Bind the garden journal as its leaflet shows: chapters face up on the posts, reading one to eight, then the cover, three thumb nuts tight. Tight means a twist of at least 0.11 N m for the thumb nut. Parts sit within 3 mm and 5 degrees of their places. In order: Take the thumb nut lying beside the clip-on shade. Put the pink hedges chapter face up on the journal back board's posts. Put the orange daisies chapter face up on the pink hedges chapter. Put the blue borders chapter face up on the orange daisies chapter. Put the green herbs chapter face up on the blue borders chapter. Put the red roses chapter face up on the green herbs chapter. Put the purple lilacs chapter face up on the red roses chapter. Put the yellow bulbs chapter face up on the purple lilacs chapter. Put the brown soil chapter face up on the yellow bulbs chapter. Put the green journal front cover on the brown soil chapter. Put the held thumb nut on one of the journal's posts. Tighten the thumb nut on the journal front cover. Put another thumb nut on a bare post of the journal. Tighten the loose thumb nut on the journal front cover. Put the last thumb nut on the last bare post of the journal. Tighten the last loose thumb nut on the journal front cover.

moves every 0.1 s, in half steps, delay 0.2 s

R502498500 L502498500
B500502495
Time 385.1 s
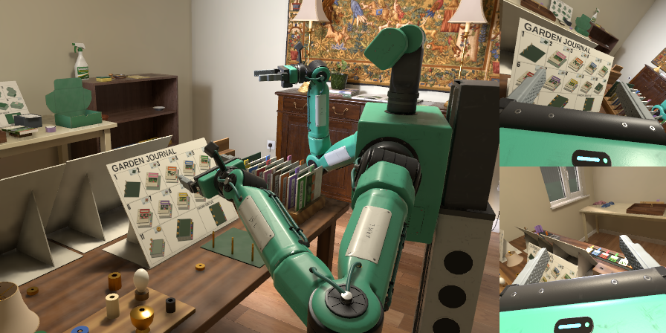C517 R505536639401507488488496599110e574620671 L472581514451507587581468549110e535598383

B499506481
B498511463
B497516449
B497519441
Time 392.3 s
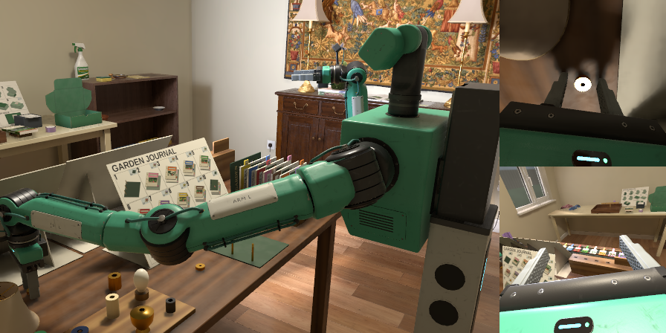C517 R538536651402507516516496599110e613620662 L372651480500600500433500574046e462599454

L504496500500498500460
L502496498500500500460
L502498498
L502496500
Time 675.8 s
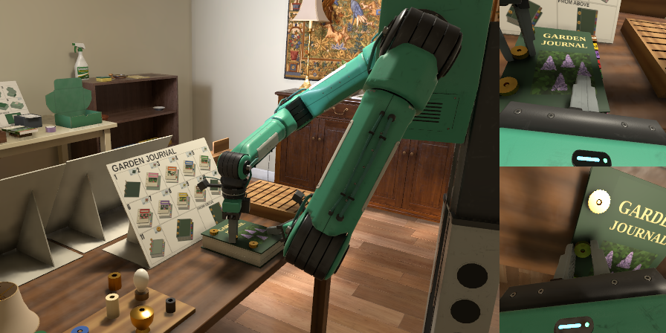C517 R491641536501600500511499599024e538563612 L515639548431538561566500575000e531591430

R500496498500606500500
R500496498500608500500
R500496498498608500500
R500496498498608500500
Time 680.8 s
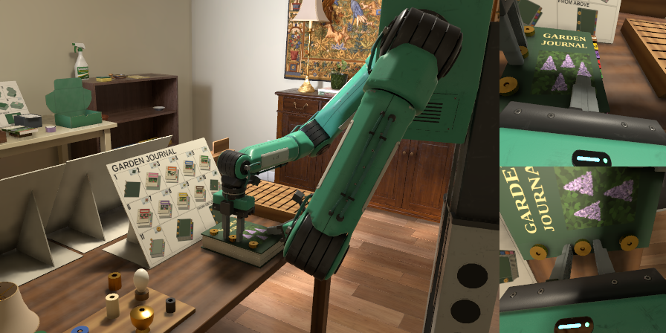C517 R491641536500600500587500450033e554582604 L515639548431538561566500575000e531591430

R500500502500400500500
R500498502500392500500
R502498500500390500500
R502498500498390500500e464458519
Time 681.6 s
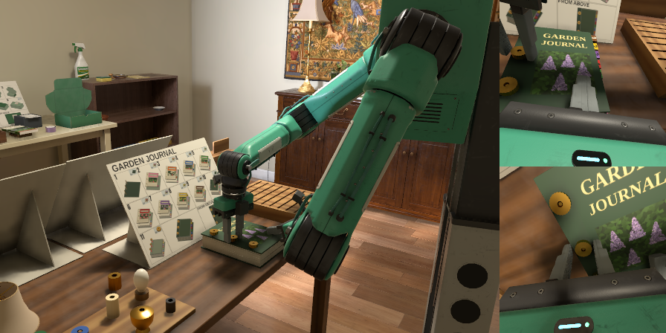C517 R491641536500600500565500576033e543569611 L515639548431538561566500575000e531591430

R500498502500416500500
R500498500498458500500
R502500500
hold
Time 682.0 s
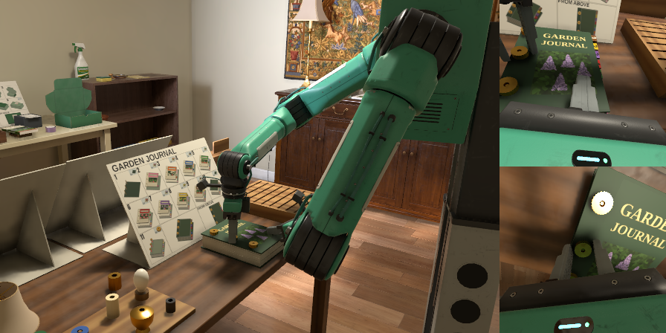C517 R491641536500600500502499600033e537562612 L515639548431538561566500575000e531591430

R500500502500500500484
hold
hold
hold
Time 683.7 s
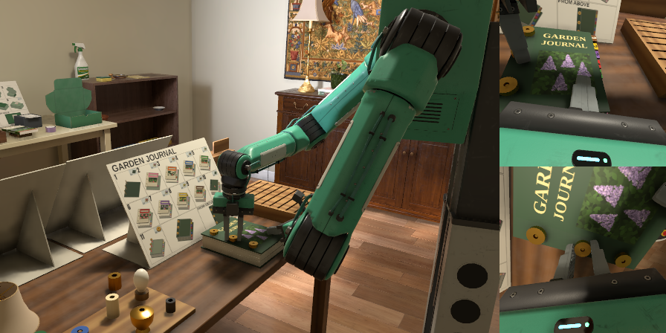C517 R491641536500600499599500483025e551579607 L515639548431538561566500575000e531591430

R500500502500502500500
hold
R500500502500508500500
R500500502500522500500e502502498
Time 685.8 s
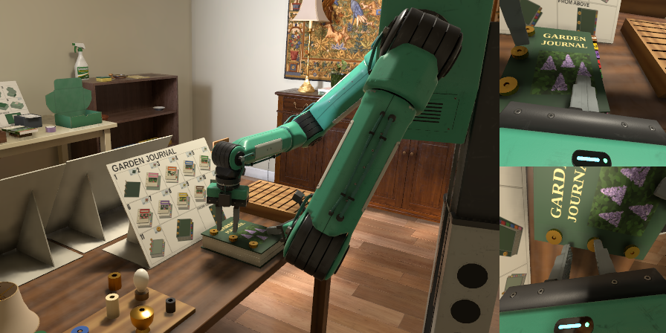C517 R485635540500600500599500490035e548575609 L515639548431538561566500575000e531591430

R468508524500436500500
R483520513500466500500
R494526506500486502500
R500524502
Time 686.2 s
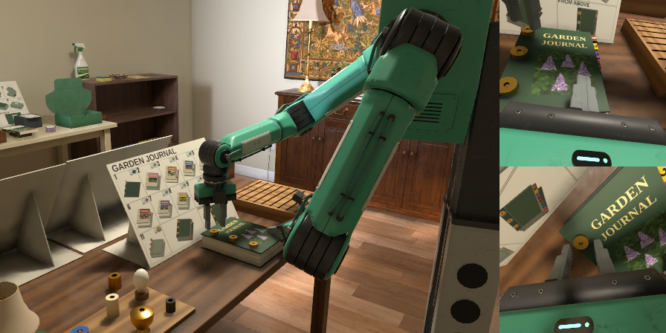C517 R477637546501600500590499543035e541567611 L515639548431538561566500575000e531591430

R502516500
hold
hold
hold
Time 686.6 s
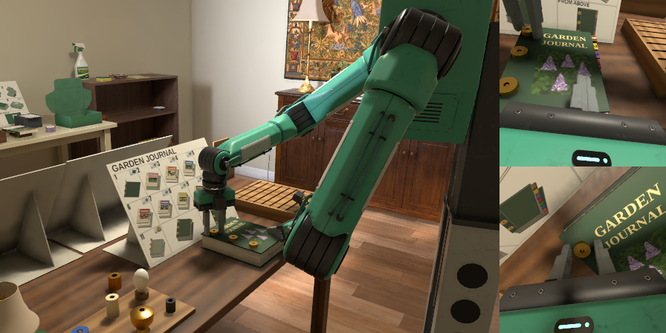C517 R477641546500600500589500546035e542568610 L515639548431538561566500575000e531591430

hold
hold
R498500502
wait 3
R500500500500500500482
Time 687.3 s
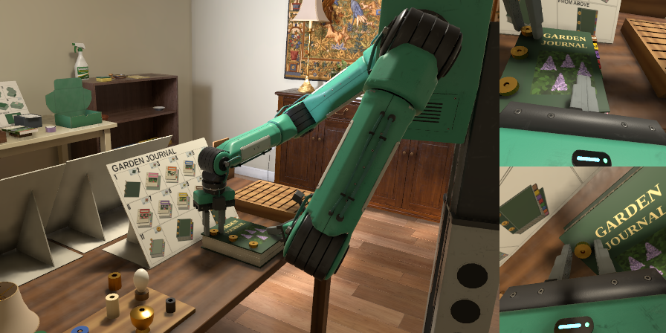C517 R476641546500600500589500546035e542568610 L515639548431538561566500575000e531591430

hold
hold
hold
R500500500498520500500
R500500500498554500491
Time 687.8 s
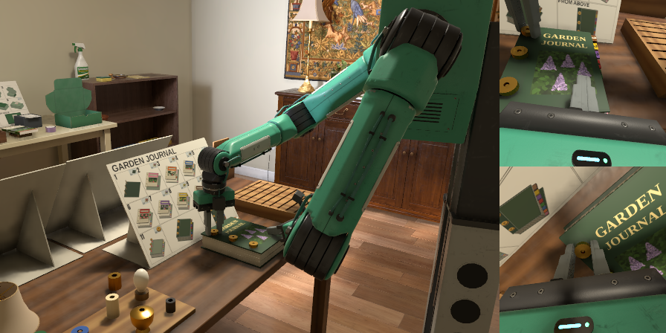C517 R476641546500600500589500546024e541568610 L515639548431538561566500575000e531591430

R500500500500578500500
R500500498500588500500
R500500500500570500500
R498500500500534500500
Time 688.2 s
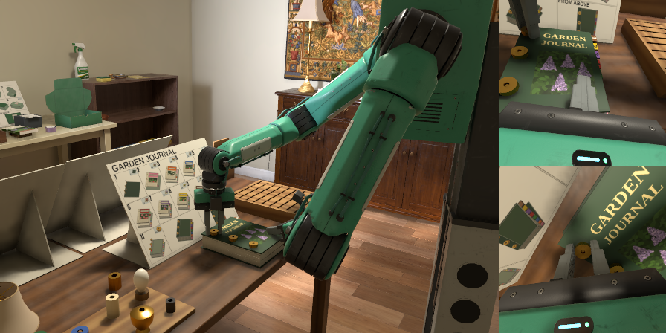C517 R476641546500600500599500514024e544571609 L515639548431538561566500575000e531591430

hold
hold
R500500500500500500500
hold
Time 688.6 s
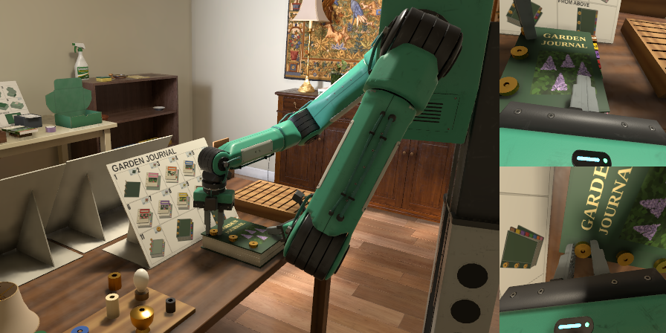C517 R477641546501600500599500483024e545573607 L515639548431538561566500575000e531591430

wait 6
R500500500500500500514
R500500500500500500511
hold
R502490502
R502476500
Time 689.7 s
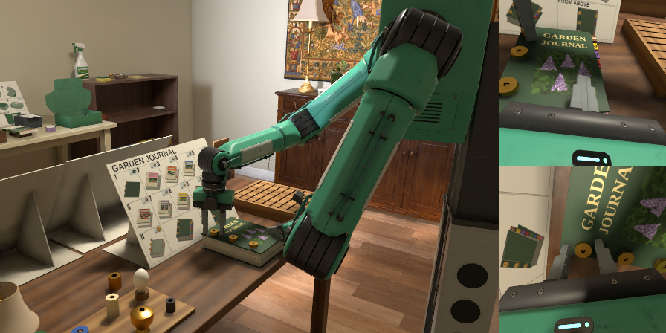C517 R476641546500600500599500483038e545573607 L515639548431538561566500575000e531591430

R510472495500480502500
R527478484500450502507
R542486473500426500500
R551492468500412498500
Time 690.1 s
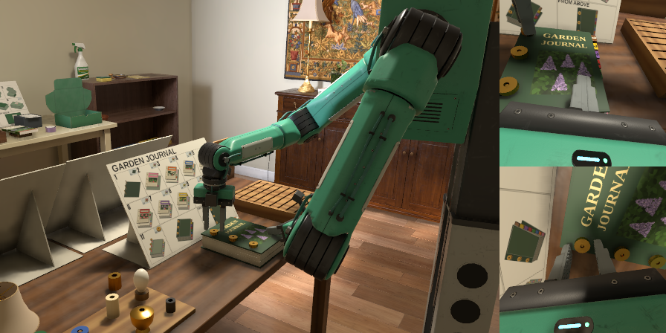C517 R477637545500600500599500489035e545572608 L515639548431538561566500575000e531591430

R555498466500404500500
R555498466498402500500
R557498466498402498500
R555498466500402500500
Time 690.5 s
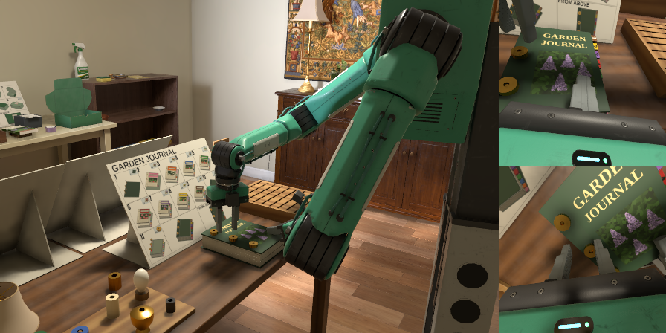C517 R486635539500600500591500542035e544569612 L515639548431538561566500575000e531591430

R553498466500404500500
R553500466500408500500
R540508475498432500500
R521522488498464498500
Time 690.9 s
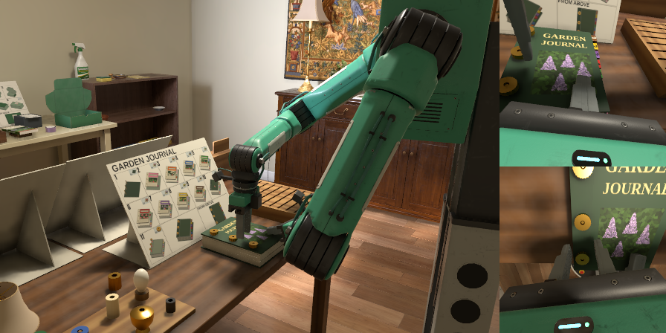C517 R498635532500600500538500593035e540565613 L515639548431538561566500575000e531591430

R506526496500486498500
R502524500500496500500
R502516502
R502508502
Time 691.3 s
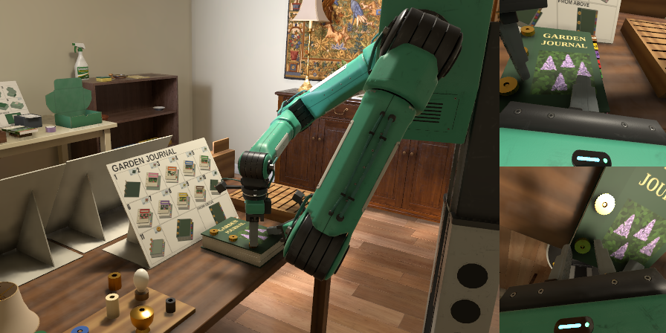C517 R505639527501600500496500600035e539565611 L515639548431538561566500575000e531591430

hold
hold
R500498500
R500498498
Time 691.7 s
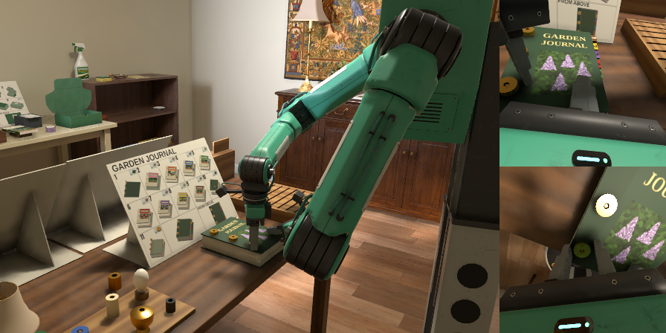C517 R505641527500600500496500600035e540566611 L515639548431538561566500575000e531591430

R500498498500500500482
hold
hold
hold
R500500500500506500500
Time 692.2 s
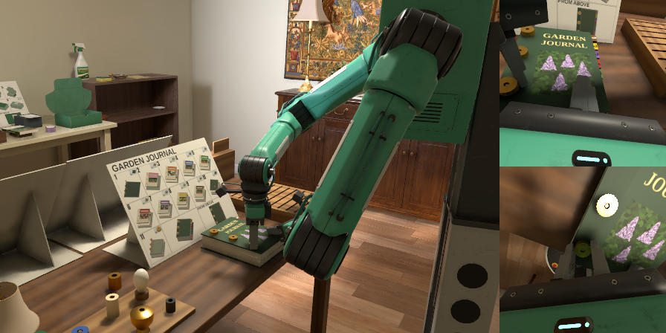C517 R505641527500600500496500600024e540566611 L515639548431538561566500575000e531591430

R500500500500536500492
R500500498498570500500
R502500498498586500500
R502500498500582500500e525528494
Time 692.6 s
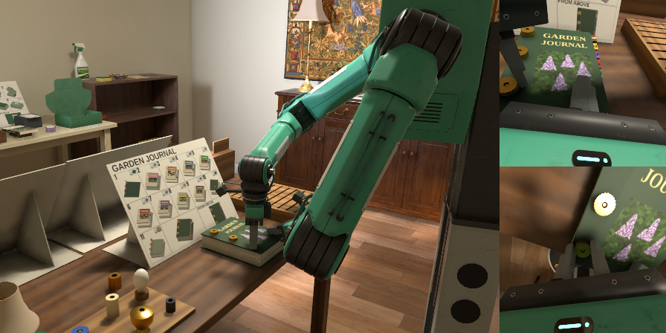C517 R505641527500600500507500600024e541567610 L515639548431538561566500575000e531591430

R500500498500550500500
R498500500500520500500
hold
hold
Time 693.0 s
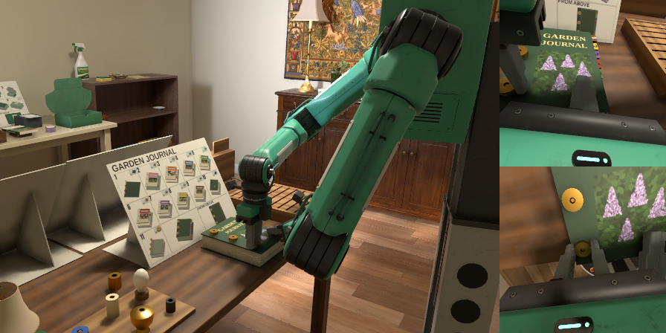C517 R505641527500600500556500583024e545572609 L515639548431538561566500575000e531591430

R500500498498502502515
R500500498498502502514
R500502500500500500500
R500500502
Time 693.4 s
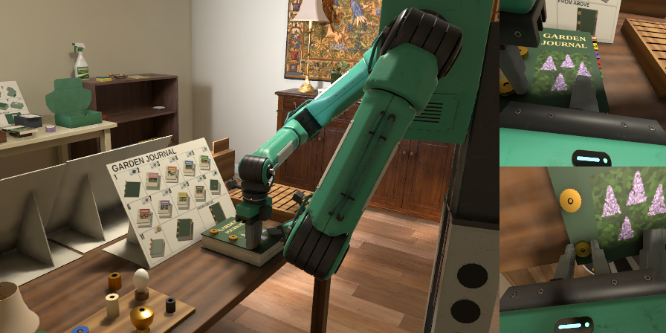C517 R505641527500600500557500582034e546572610 L515639548431538561566500575000e531591430

R500494502
R500486502
R500474506500498502500
R497460514500496504500
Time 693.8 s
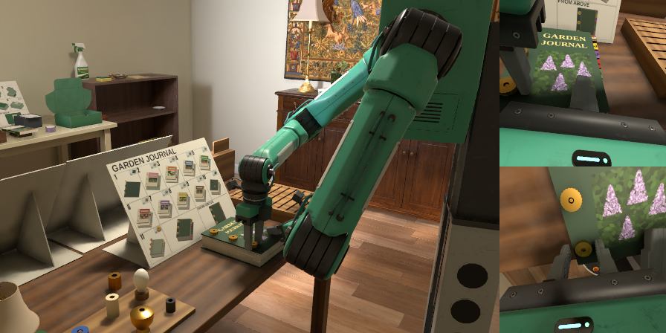C517 R505641527500600500557500582038e545572610 L515639548431538561566500575000e531591430

R490452531500490506500 L502524494
R482452551501480510500 L503516492
R477456568501474516500 L505502490
R476458578501470518500 L509482489
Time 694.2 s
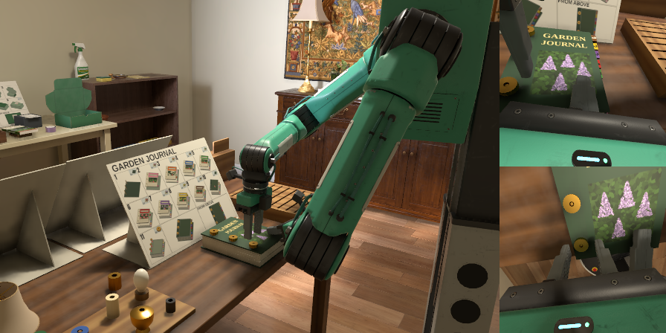C517 R504634529498600499555502583038e545569614 L515639548431538561566500575000e531591430

R479460585500466520522 L514464481494502496530
R490462581500462524500 L521460467494504494500
R502466580502458526500e547450588 L522466450491504491540
R514470579502452528500e561446591 L519470435489506489537
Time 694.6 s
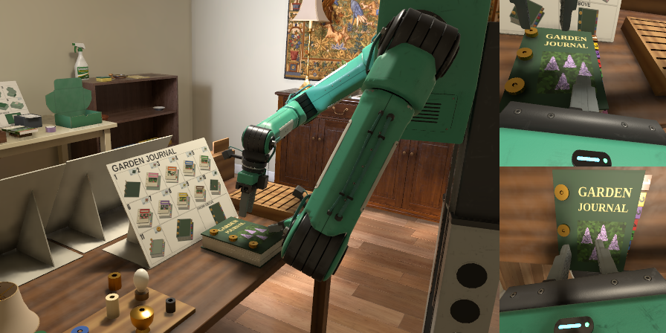C517 R498624547484599498533507594046e548560631 L517636546432542560567500575001e531590427

R520472578502450532500e577446592 L508472426487508487500
R522472578502448532500 L492472423483510485500
R522474574502450530500 L482472424481510483500
R523474570500452530500 L478472426483510483500
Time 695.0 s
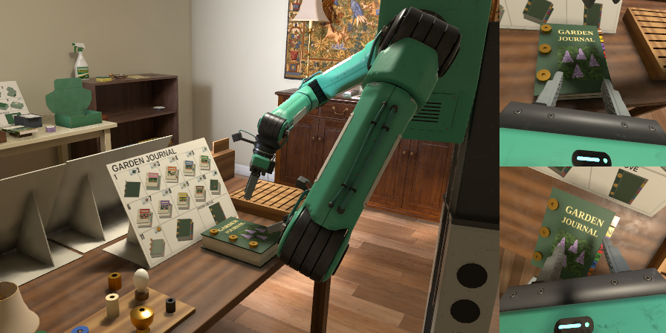C517 R500617564465593490497509600060e562548651 L520629532439553559570501571060e527582414

R521478560500458526500 L481474434485510485500
R515484541501472518500 L488480453489506489500
R508492523501484510500 L492488473494504496500
R503496508 L497496490498502498500
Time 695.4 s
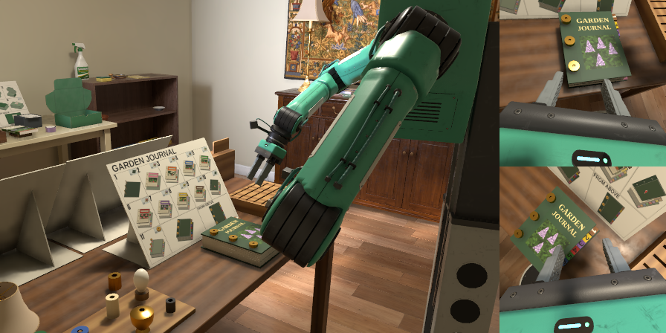C517 R504611580452584476460503592060e582537665 L516622517451567556575500566060e520567400

hold
hold
R502500498
Re494496500 L502500498
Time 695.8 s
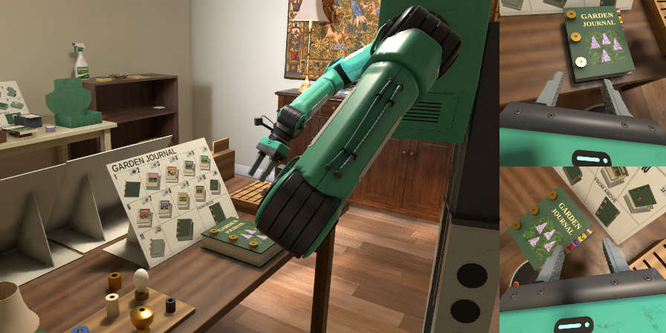C517 R505610583450582473454501589060e586534668 L515621514454570555576500564060e518562397

hold
hold
hold
hold
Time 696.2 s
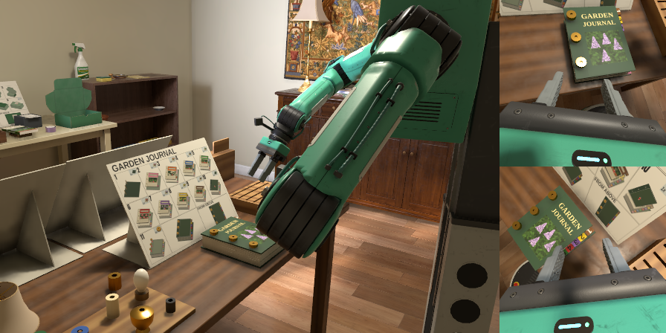C517 R505610583450582473454501589060e586533668 L515621514454570555576500564060e518562397

hold
hold
hold
hold
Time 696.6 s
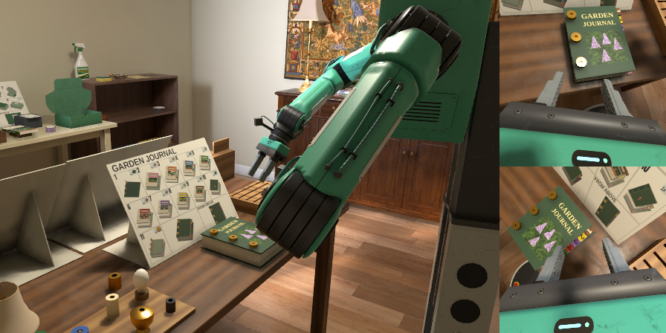C517 R505610583450582473454501589060e586534668 L515621514454570555576500565060e518562397

hold
hold
hold
hold
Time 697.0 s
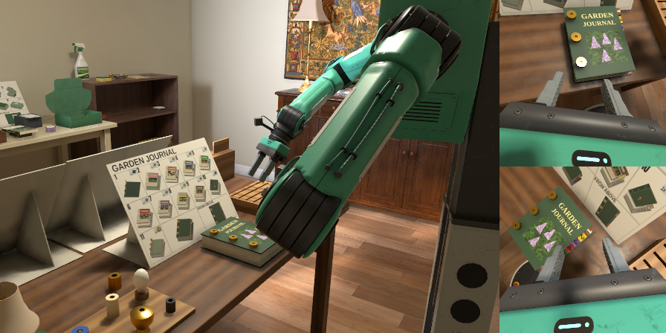C517 R505610583450582473454501589060e586534668 L515621514454570555576500565060e518562397

done
